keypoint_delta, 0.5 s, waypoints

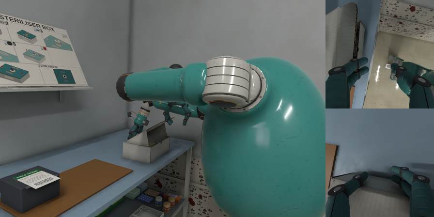R -150 334 1125, -37 93 -10, 23 19 95, 50, tips 0 -34 145, 12 33 147, -12 33 146. L 79 199 1001, 10 98 18, 94 -3 -35, 50, tips 0 34 146, 12 -34 146, -12 -32 146. Base. Camera 398, 1 14 99, 100 -5 0

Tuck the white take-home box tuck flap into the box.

R500500500499500496501502504t500501500m500500500 L501495501495500502503500499t500500500i500500500m500500500 B500500500
